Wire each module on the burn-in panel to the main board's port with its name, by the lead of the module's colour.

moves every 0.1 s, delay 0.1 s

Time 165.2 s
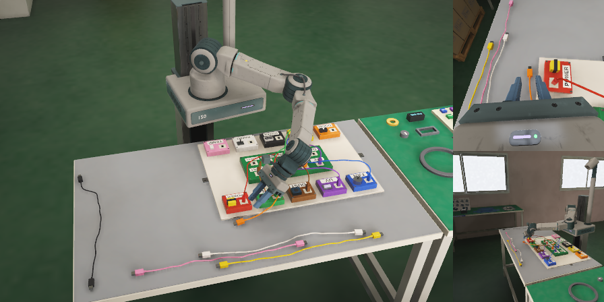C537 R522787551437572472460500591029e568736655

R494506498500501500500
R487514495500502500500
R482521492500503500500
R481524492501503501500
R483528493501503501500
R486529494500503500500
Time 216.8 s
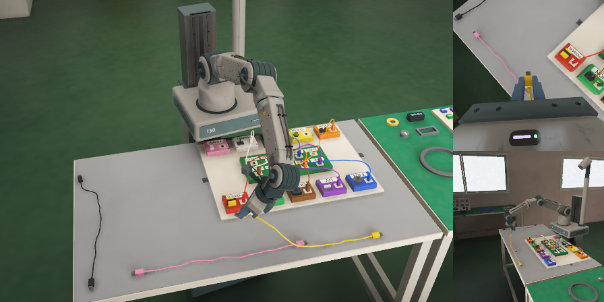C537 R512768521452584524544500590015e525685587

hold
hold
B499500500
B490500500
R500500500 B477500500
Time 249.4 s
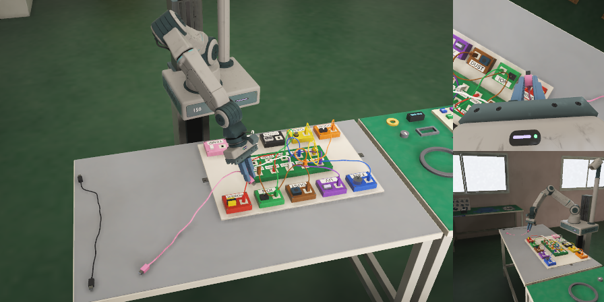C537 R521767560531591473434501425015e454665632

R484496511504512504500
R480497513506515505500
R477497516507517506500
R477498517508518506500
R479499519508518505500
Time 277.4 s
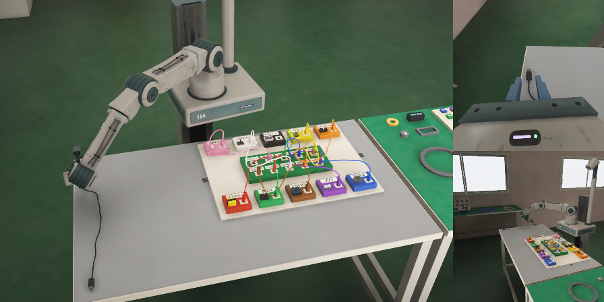C537 R365793595468561572592500540029e428714615

R497505508500501500500
R493512516500502500500
R490521520500503499500
R491526518500504499500
R495523511
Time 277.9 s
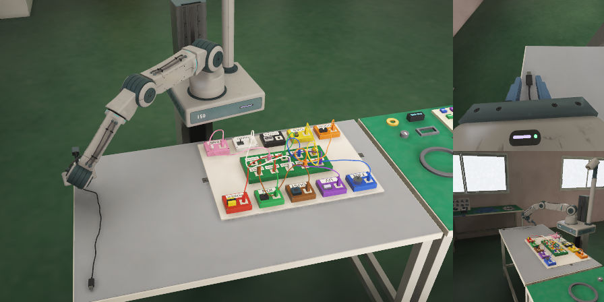C537 R362801601472562574593499536029e425717617

R498515505
hold
R500502500
hold
R500500500500500500471
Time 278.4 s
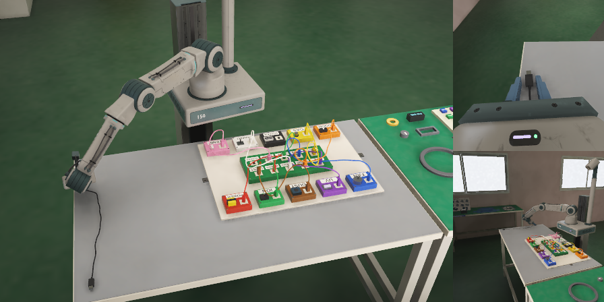C537 R361805603472562574593499536029e424721617

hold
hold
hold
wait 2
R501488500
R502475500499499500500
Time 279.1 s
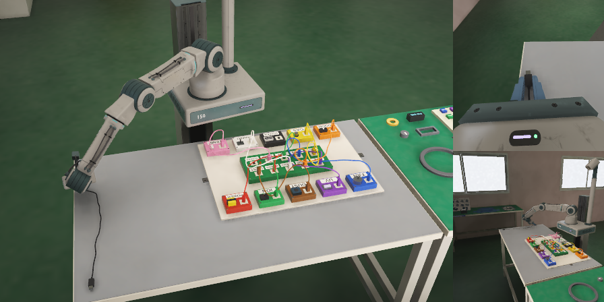C537 R361803603472561574593499536015e424719617

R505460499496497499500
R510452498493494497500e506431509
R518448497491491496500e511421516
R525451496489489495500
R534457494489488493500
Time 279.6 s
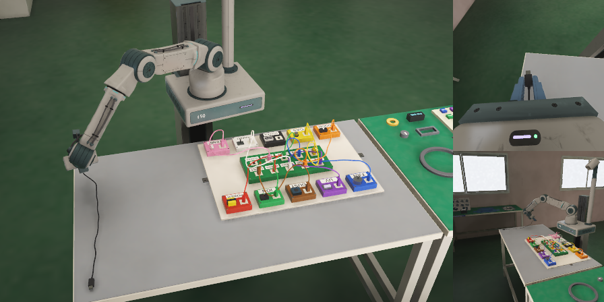C537 R368780601467572561588500547016e429685623

R541463493489488492500
R548473493489488492500
R552480493489487492500
R556488493489487491500
R557493494489487490500
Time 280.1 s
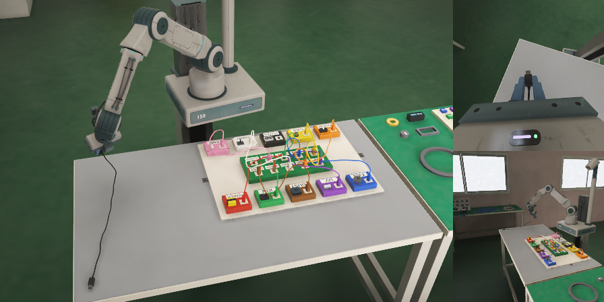C537 R393767597467587537575500566015e441658636

R558497496490488489500
R559499497491487489500
R559501498491487489500
R560501499491487488500e509482521
R560501501492487487500e506485521
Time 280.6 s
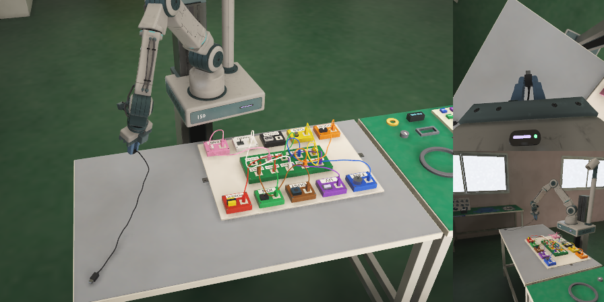C537 R423766596478596515558500582015e449645646

R559500503493487487500e505487519
R560501503493487487500
R560501504493487486500
R560501507494486486500
R559500509495486485500
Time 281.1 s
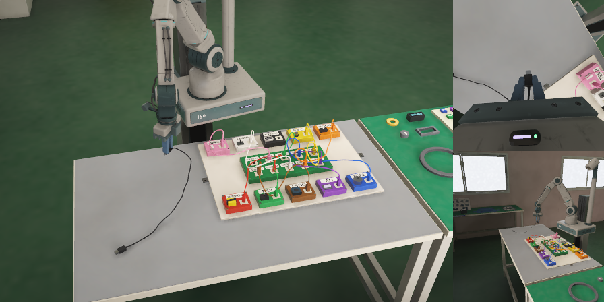C537 R454766598499600500537500593015e452640655

R560501510496487485500
R560501510496487485500
R559501512497486485500
R559501514498486485500
R559502515499487485500
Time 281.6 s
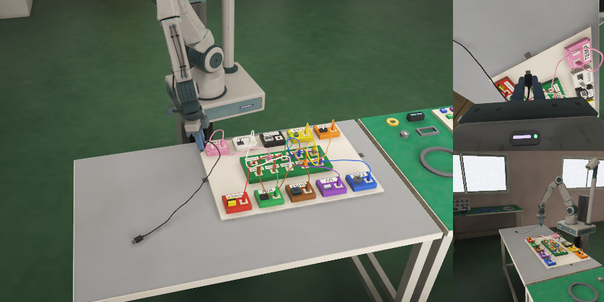C537 R485766604525597497513500599015e449640656

R559504516499487484500
R558507517500487484500
R556512519501486484500
R553519519501486485500
R548526518502487485500
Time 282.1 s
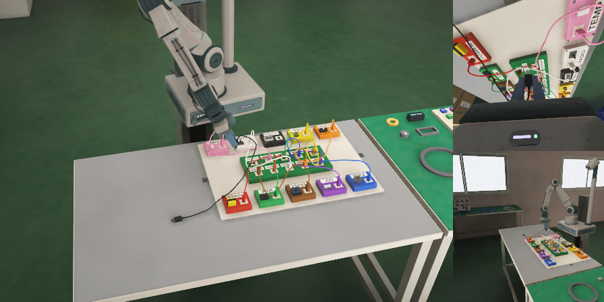C537 R514771614549587505489500599015e440652643

R538533515502489487500
R527537510502492490500
R514533506501495495500
R505524503
R501512501
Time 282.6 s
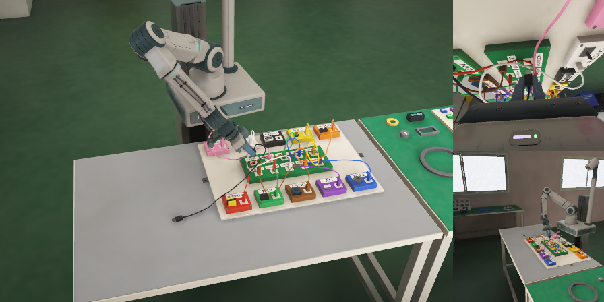C537 R527787618560579515476500597015e436674625

hold
hold
hold
R502501499
R504502498500500499500
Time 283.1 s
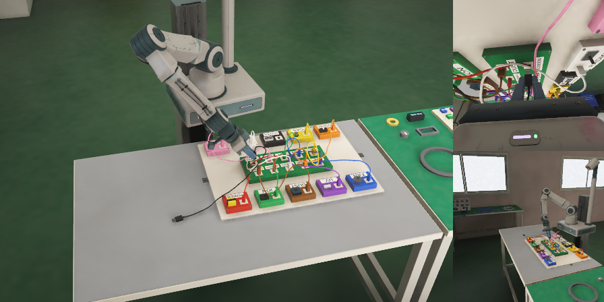C537 R527789618560579515476500597015e437674624

R505503498
R504504498
R503506499
R501507500
R499505501
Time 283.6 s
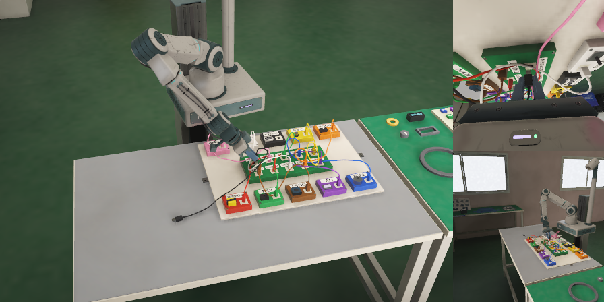C537 R529791618560578515476500597015e438677621

R497503502
R492501504
R487500506
hold
R499500501
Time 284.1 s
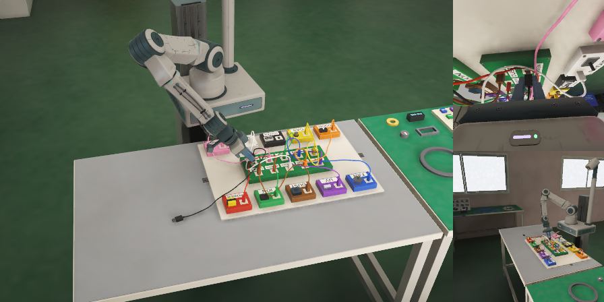C537 R525792620561578514477500597015e434678623

R505501498
R505500498
R503500499
hold
hold
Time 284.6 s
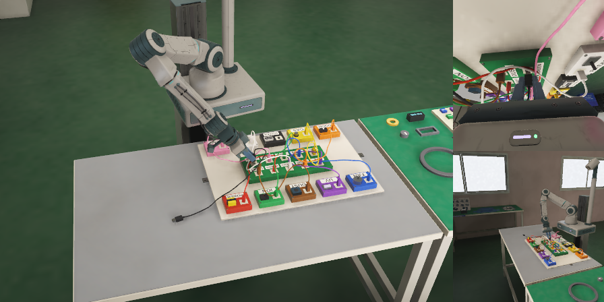C537 R526792619560578515476500597015e436678622

R500502500
R500504500
R500505500
hold
hold
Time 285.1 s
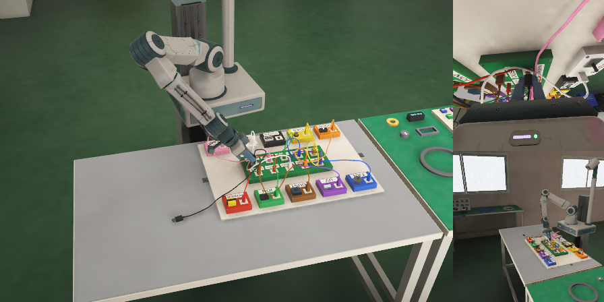C537 R527793619561578515476500597015e436679621

hold
R500505500
R500509500
R500511500
R500511500
R500510500
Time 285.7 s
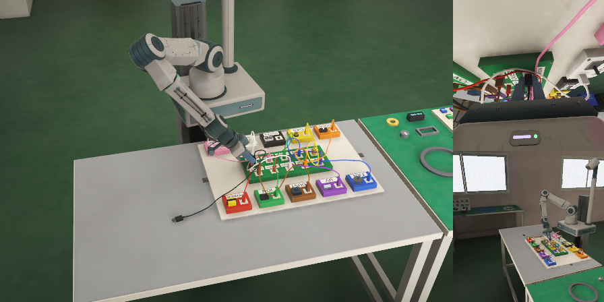C537 R527795619561578515476501597015e435682620

R500511499
hold
hold
R500505500
R500500500
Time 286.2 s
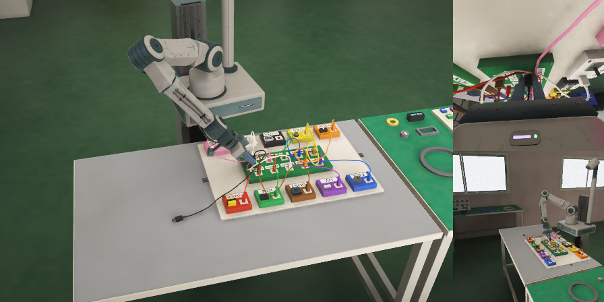C537 R527795619562577515476501597015e435682620

R500499500
hold
hold
R499498500500500500514
hold
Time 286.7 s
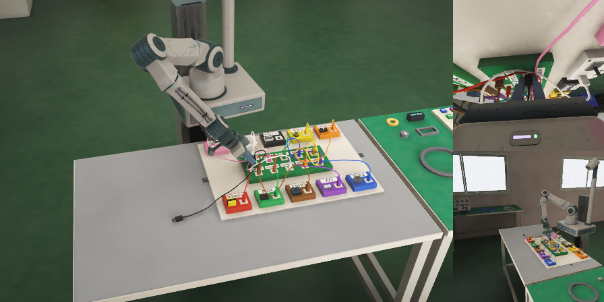C537 R527795619560579515476500597015e437680620

hold
hold
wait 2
R499499500
hold
R499499499
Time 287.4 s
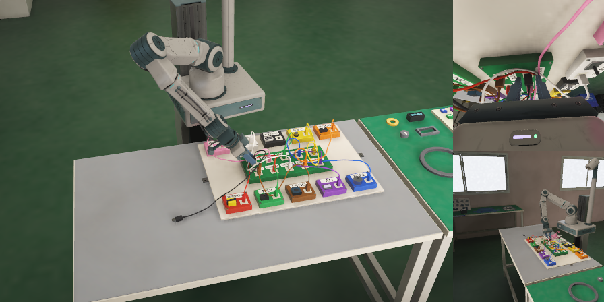C537 R526795619560579515476500597029e436680621

R493492498
R486483495
R476472491500499501500
R469467486499499504500
R469469484497497509500
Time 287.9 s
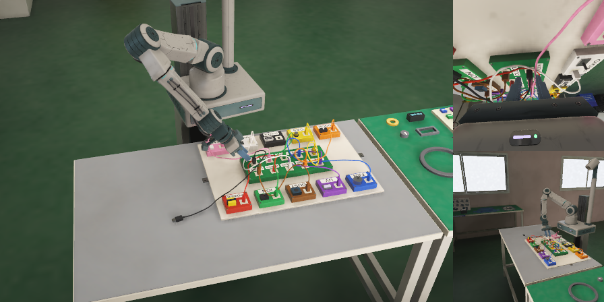C537 R517784615558580514476500597029e430671631

R474476484496495514500
R477481483495494517500
R477484481495494518500
R477485480494494518500
R478487478494494517500
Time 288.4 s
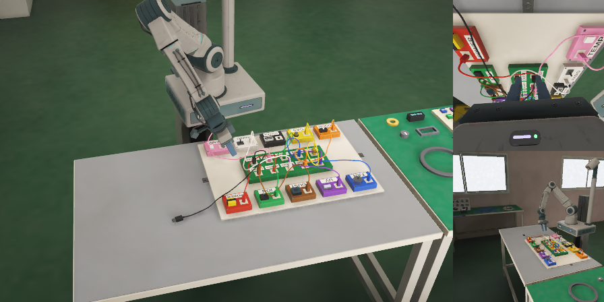C537 R504774606532594511466500594029e445652640

R479490477493494517500
R479492476493494517500
R479493475492494517500
R480495474492494517500
R480497473492494517500
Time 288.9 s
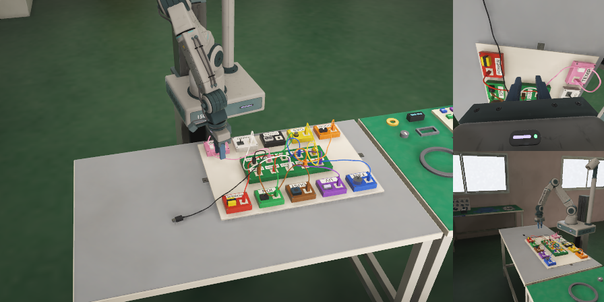C537 R493770593502600500456501590029e461645642

R481498473491494517500
R481500473491494516500
R482501473490494516500
R481504473490494516500
R482506474490494516500
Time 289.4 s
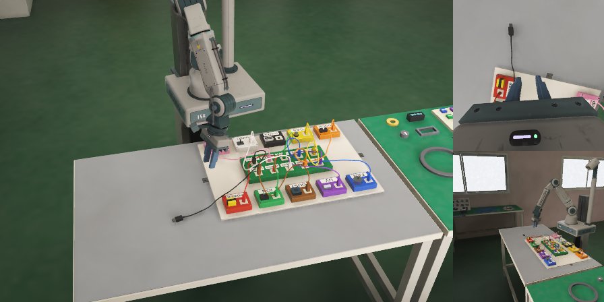C537 R484771579475595483446500584029e474645638

R482508475490494516500
R482511475489494515500
R483514476488494515500
R484517478488494515500
R486520480488494514500
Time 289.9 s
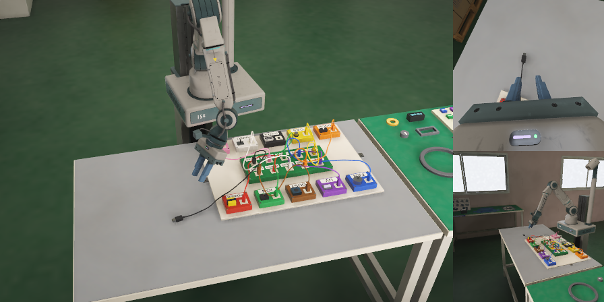C537 R475776568455582465438500579029e484650632

R487524483488494514500e516530473
R488528485489495512500
R489530487490495510500
R492526491494497506500
R494521495
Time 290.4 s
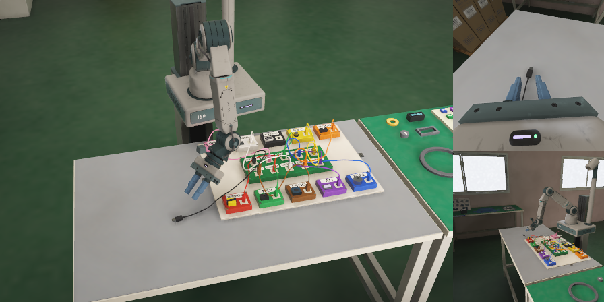C537 R469789560444563446431500572029e492666618

R496511498499500501500
R498505500
hold
hold
R494504494501505500503
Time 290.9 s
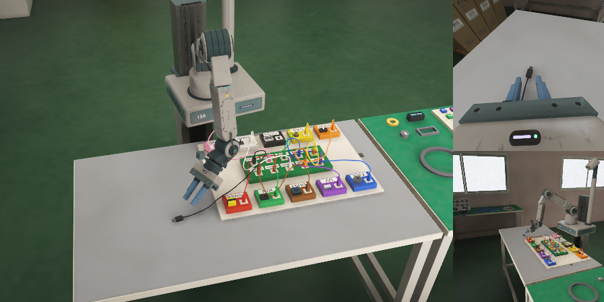C537 R468793559443561445431501572029e493672614

R488508488501510500500
R484512485500515500500
R485514486500516499500
R487517488500516499500
R490519490501514500500
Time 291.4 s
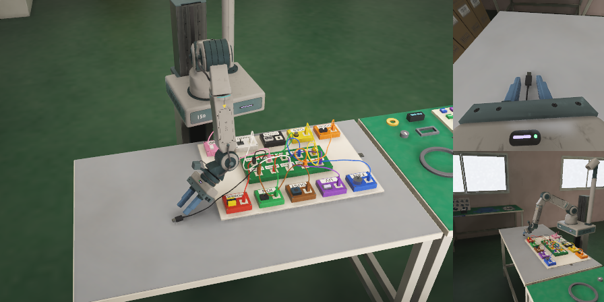C537 R461799552432562461450500587032e492681609

R494517494501508500500
R498512498
hold
R500502500
hold
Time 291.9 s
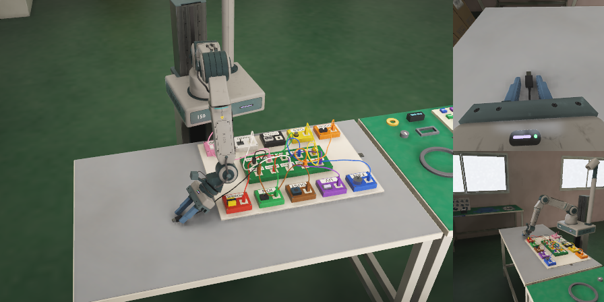C537 R459804551429562466457500590032e492687606

hold
R500499500500500500468
hold
hold
hold
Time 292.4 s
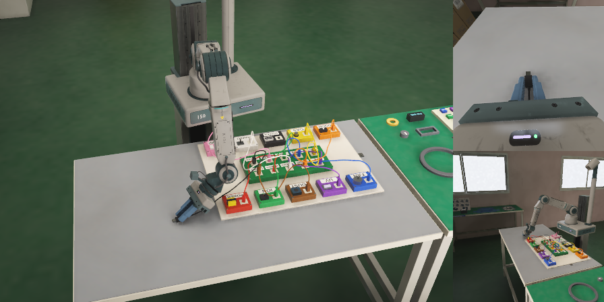C537 R459804551430562466457499590015e492687606

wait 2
R503489501
R506476503
R511461507501501496500e493464516
R515453510504502492500e486454523
R519449513506502488500e481449529
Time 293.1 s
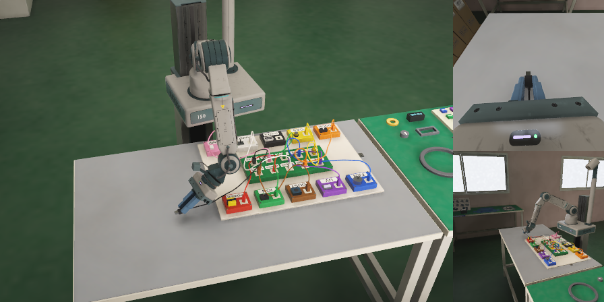C537 R463790553433567468457500590015e489674612

R523451516507502486500e480452532
R527454519507502485500e481456533
R530458522507502485500e483462532
R533465525507502485500
R535472526507502486500
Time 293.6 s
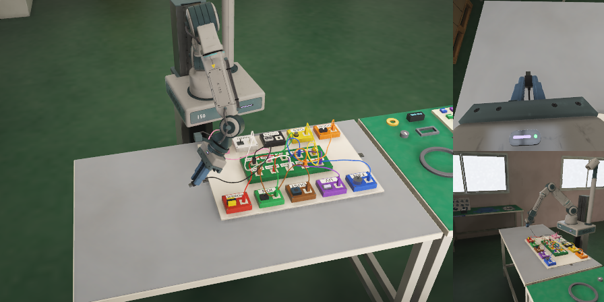C537 R478767563451585479460500592015e481652629

R535480525506502487500
R532486523505502488500
R519493515504502492500
R507497506
R501500500
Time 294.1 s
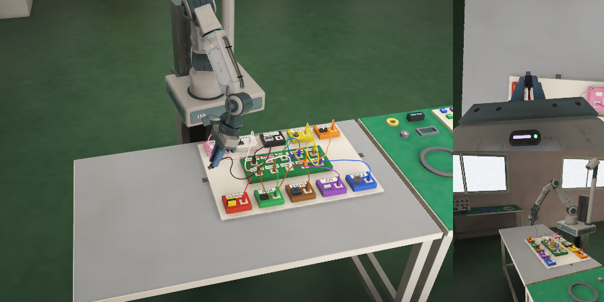C537 R490761572465593486463500593015e478646636

hold
B499500500
B491500500
B476500500
B460500500
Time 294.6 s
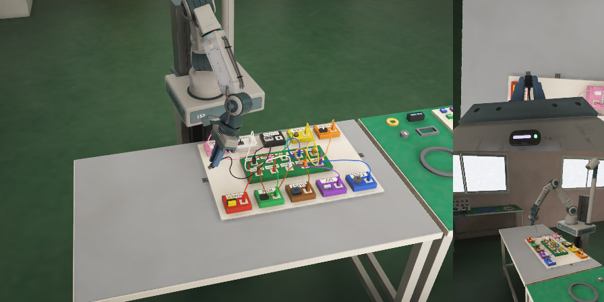C537 R489761575465593487463499593015e477646640

B449500500
B445500500
B449500500
B460500500
B476500500
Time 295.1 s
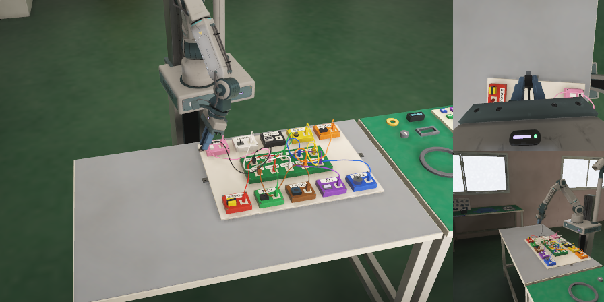C537 R479761599465593486463500593015e467646663

hold
hold
hold
hold
hold
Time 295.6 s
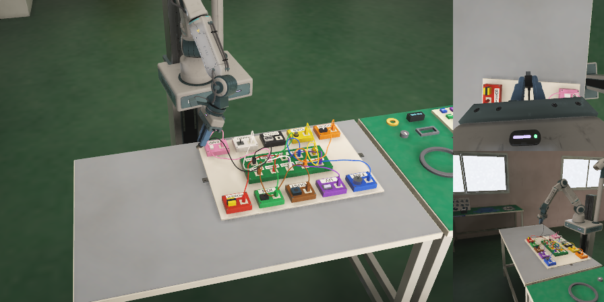C537 R478761601465593486463500593015e467646665

hold
hold
R510498508501500497500
R522496517503501493500
R535496527505502488500
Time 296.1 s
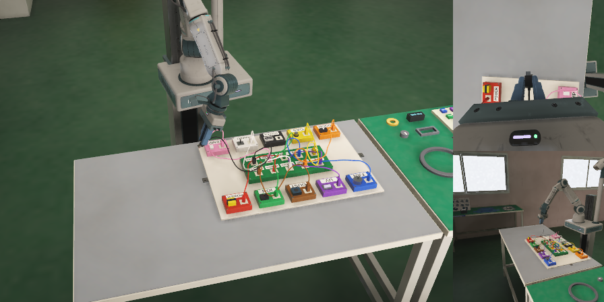C537 R482760604469594488464500593015e467645667

R544498534506502484500
R549500538506502482500
R551501540507502482500
R552501540507502482500
R551501539507503482500
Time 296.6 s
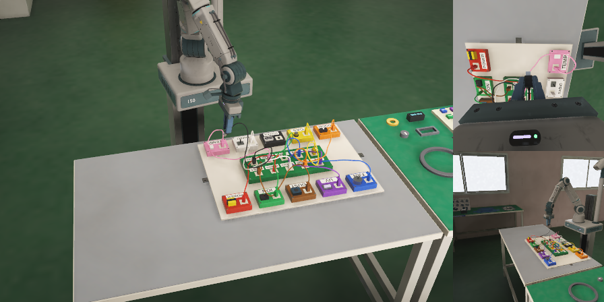C537 R507760623497600499467500594015e465641672

R551501539506503482500e491500500
R551502539506502482500
R550504539506502482500
R550507539506502481500
R549513538506503481500
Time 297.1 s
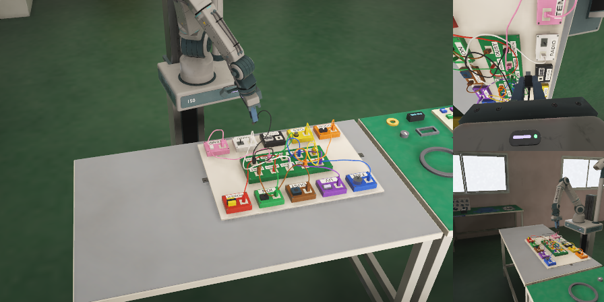C537 R533761643528596508472500596015e462643670

R546521536505503482500
R542530531505502482500
R536538527504502483500
R525544519504502485500
R516545513503502488500
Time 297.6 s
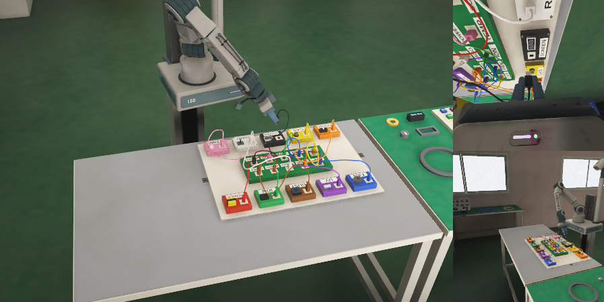C537 R552777657555582514476500597015e464660651

R508537506502501493500
R503526503500500497500
R500513501
hold
hold
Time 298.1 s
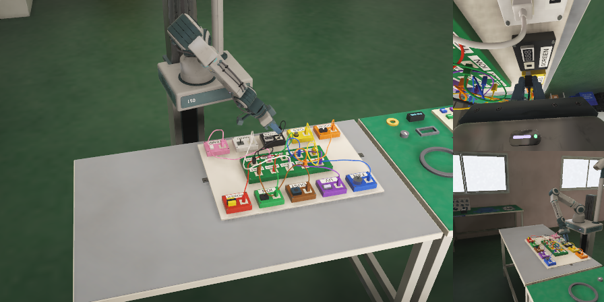C537 R554789659561578514476500597015e465673641

hold
hold
hold
hold
hold
